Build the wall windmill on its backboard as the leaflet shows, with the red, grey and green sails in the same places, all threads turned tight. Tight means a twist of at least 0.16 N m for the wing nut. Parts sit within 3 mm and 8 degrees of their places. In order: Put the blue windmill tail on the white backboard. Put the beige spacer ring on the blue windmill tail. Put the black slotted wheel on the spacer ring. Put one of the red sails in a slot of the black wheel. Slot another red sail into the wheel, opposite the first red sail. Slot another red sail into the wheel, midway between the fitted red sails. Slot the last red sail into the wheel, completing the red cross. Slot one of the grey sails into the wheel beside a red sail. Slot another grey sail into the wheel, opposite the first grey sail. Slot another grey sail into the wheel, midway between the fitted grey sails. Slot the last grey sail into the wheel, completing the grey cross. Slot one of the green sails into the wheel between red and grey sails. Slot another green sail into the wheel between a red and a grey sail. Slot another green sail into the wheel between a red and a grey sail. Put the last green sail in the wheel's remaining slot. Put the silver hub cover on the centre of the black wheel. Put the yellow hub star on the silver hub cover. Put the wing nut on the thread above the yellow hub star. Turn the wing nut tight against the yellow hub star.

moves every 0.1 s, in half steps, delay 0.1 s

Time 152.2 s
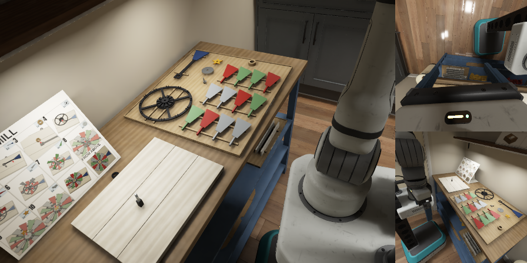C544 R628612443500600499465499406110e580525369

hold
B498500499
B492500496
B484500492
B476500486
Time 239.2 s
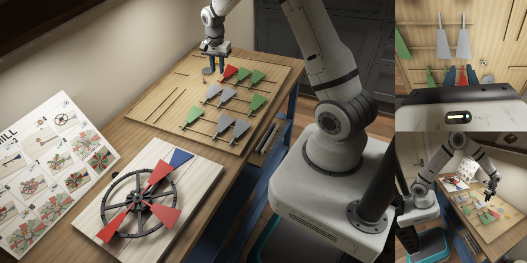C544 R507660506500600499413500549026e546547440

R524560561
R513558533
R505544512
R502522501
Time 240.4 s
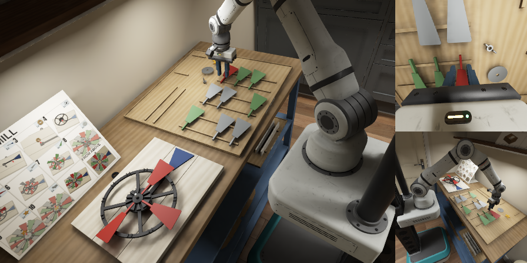C544 R509673512500600500413499550026e544555449

R500524500
R501520498
R501510498
R500502500
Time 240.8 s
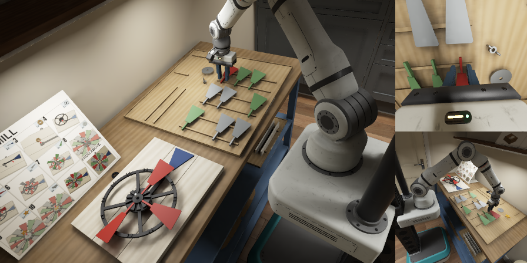C544 R509676512500600500413499550026e544557450

hold
R500500500500500500474
hold
hold
hold
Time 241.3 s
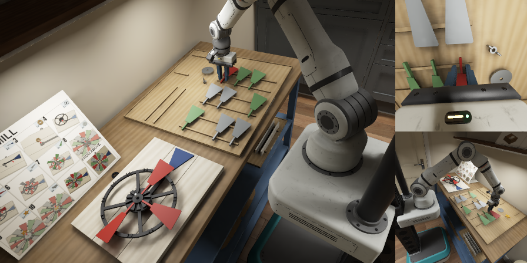C544 R509677512500600500413500550012e544557450

hold
hold
hold
hold
R500478500
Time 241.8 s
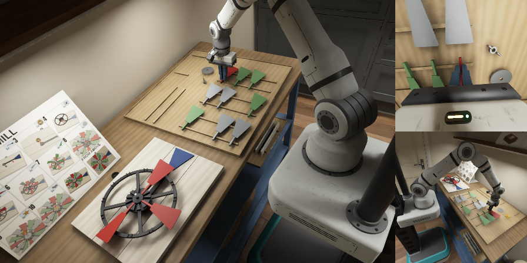C544 R509677512500600500413500550005e544557450

R499456497500498500500
R494432486500490500500
R484422470498480499500
R467430444500474500500
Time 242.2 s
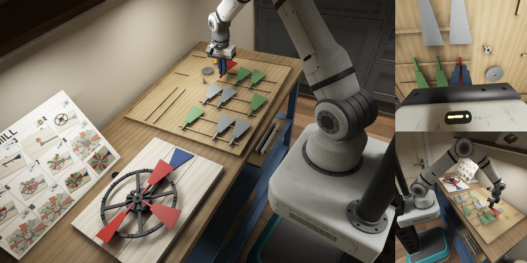C544 R507662508500600500409500541005e545550444

R457448421500472500500
R449470408500472500500
R447484405498472499500
R445494404498472499500
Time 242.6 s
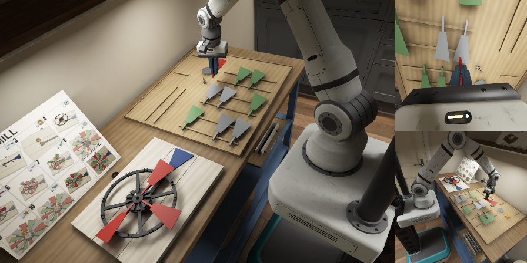C544 R496656488500600500402500521005e543543431

R445498404500472500500
R445500404500472500500
R446500402498472499500
R446500402497472501500
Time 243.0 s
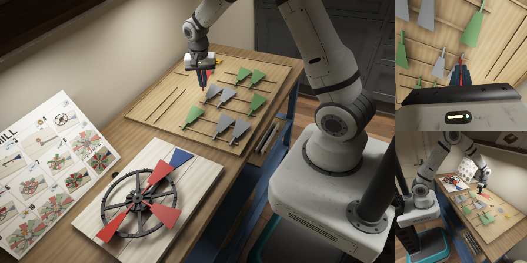C544 R485656470501600500400501503005e539539421

R445500404499472502500
R445500404499472502500
R445498404500472500500
R448498403498472499500
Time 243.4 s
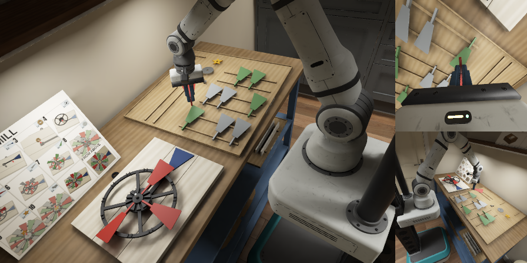C544 R472656447500600501402500479005e535538412

R448500403498472499500
R446500402499472502500
R446500402499472502500
R446498402499472502500
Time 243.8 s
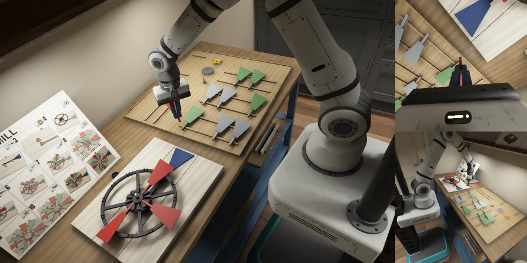C544 R462656428500600500408500461005e530539403

R445500404500472500500
R445500404498472499500
R447500405497472501500
R447498405499472502500
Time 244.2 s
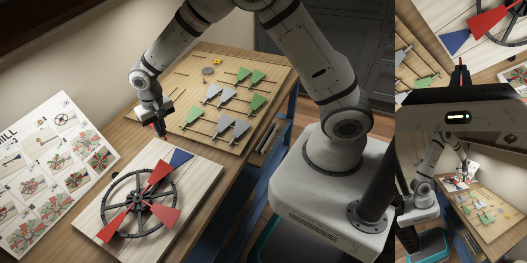C544 R450656408500600500418500443005e523541395

R448500403500472500500
R446500402500472500500
R446500402499472502500
R447502405497472501500
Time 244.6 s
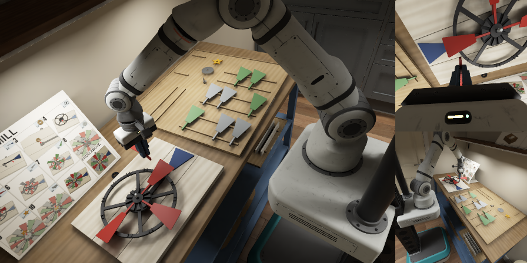C544 R439656387500600501432501427005e516546385

R448508405497472501500
R454526417500478500500
R464540433500486500500
R478544463
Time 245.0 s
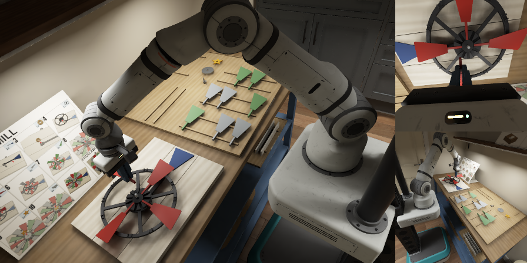C544 R428662368501600500445501417005e508554377

R491538487
R499520497
R500506500
hold
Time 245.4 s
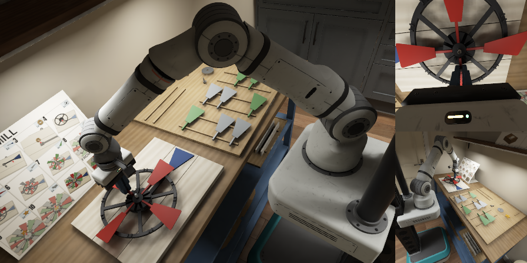C544 R427666367500600500445500417005e505557376

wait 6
R500500500
R500502500
R497504501
R497506501
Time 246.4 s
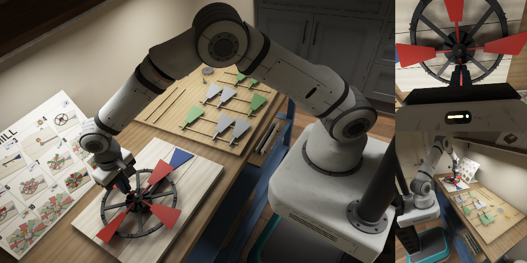C544 R427667368500600500445500417005e505558376

R500506500
R504506497
R504506497
R503504499
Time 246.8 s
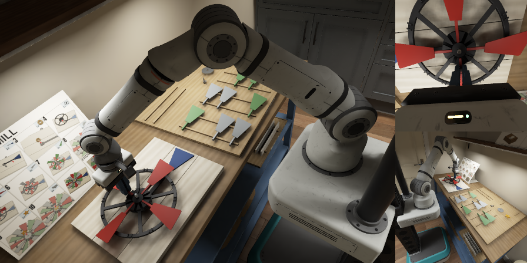C544 R428668367500600500445500417005e504558376

hold
hold
R500500500500500500510
R500500500500500500507
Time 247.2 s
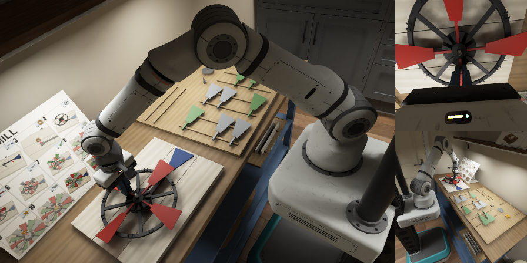C544 R428668367500600500445500417011e504558376

hold
hold
hold
hold
R501480498
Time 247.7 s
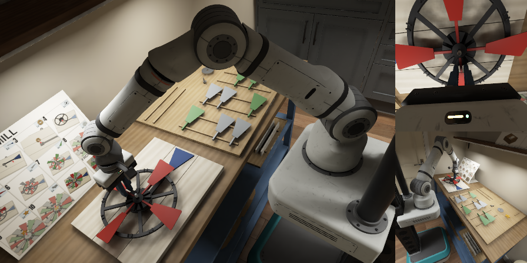C544 R428668367500600500445500417012e504558376

R503462504500502500500
R514448525500514500500
R528450552500526500514
R542462574500534500500
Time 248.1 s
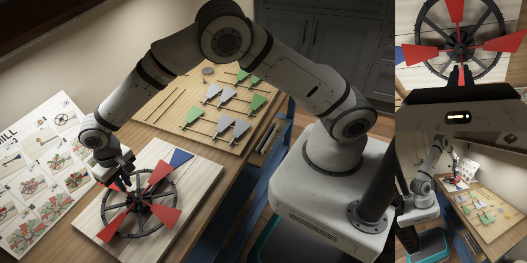C544 R430660371500600500439500421012e510552379

R549478586500536500500
R549490591500538500500
R551496592501538498500
R551498592501536498500
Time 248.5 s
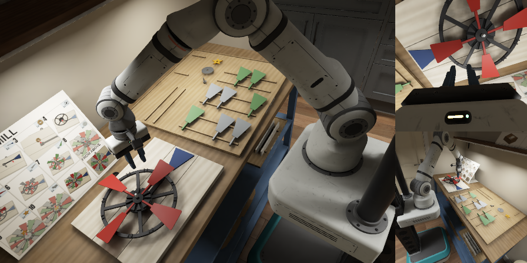C544 R440656389500600499420499440026e518545388

R551498592500536500500
R551500592500538500500
R552500593501538498500
R551500592503536499500
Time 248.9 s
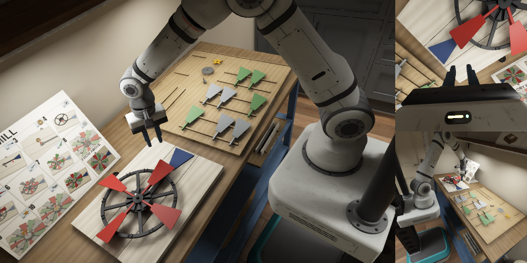C544 R452656411500600499405500468026e524541396

R551500592503536499500
R552498593500538500500
R552498594500538500500
R552500593501536498500
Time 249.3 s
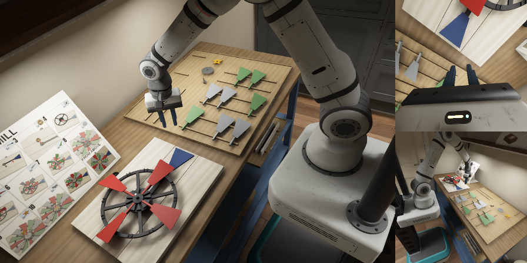C544 R462656429500600499400499492026e530539405

R551500592501536498500
R551500592500536500500
R551500592500538500500
R551502592501538498500
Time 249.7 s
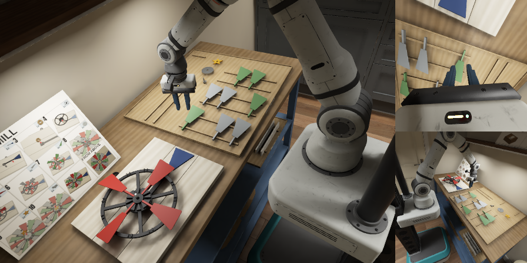C544 R474656451500600499403500523026e535538413

R551506592503536499500
R551516592502536501500
R549526586500534500500
R541546571501520498500
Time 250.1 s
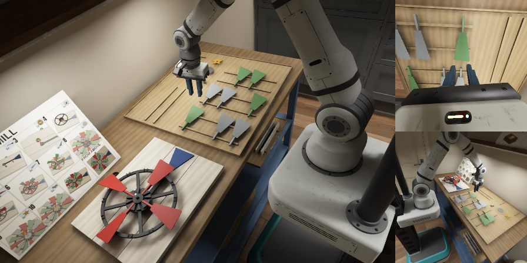C544 R485659470500600499412500548026e538541423

R530558553
R516556530
R507542512
R502524501
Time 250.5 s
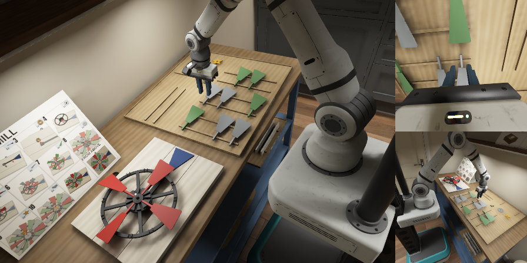C544 R489670478500600500413500550026e535546431

hold
hold
hold
hold
hold
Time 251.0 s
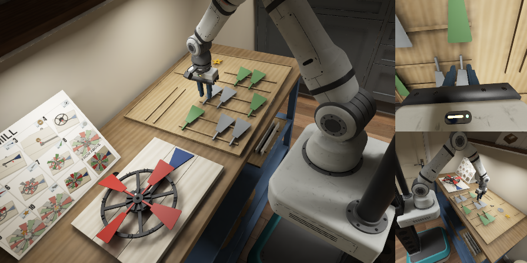C544 R489671478500600500413500550026e535547431

hold
R500510500500502500500
R499520502500504500500
R499524502
R498520499
R501510498
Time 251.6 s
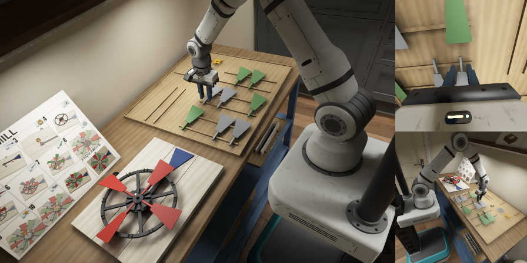C544 R489675478500600500414500551026e533549433

hold
R500500500
R500500500500500500474
hold
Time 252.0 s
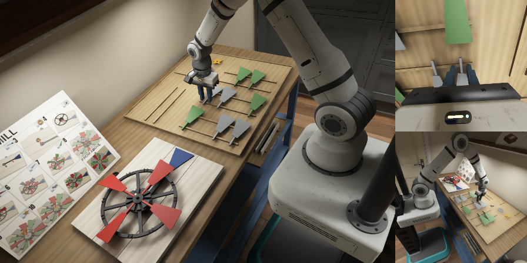C544 R489676478500600500414500551026e533549433

hold
hold
hold
hold
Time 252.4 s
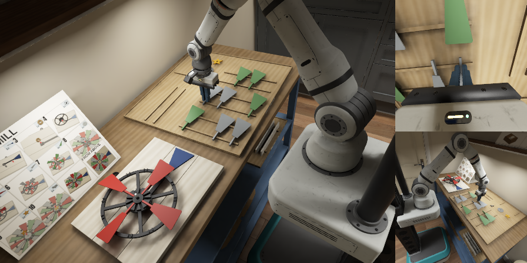C544 R489676478500600500414500551005e533549433

hold
hold
R500480500
R499458497500498500500
R495436488500484500500
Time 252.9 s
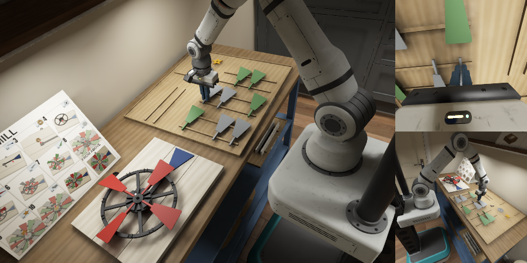C544 R489671477500600500413500550005e534547431

R487428476500470500500
R476434457500464500500
R468450442500462500500
R461466430500462500500
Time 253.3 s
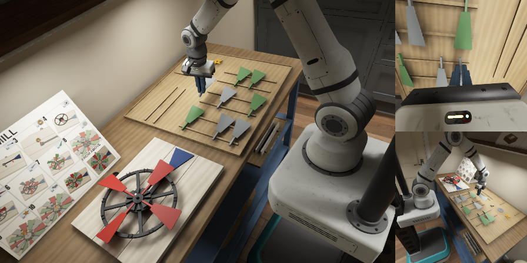C544 R483658467500600501403500524005e538540422

R458480426498462499500
R457490423498462499500
R457496423499462502500
R457498423499462502500
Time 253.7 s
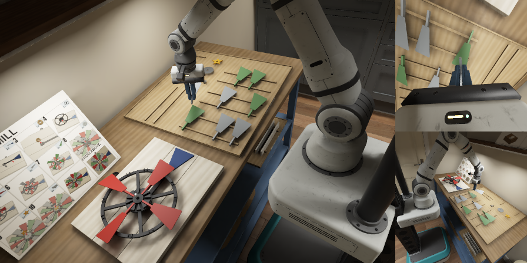C544 R475656453500600500400500500005e535538414

R458498422500462500500
R458500422500462500500
R458500422500462500500
R457498423499462502500
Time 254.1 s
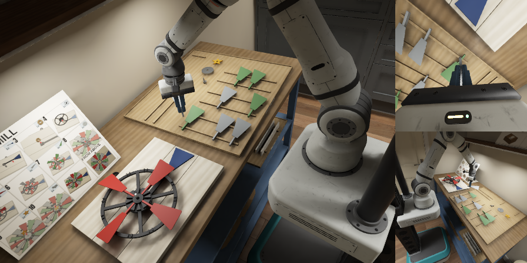C544 R466656436500600501404500471005e531538406

R457498423497462501500
R457500423498462499500
R457500423500462500500
R457500423500462500500
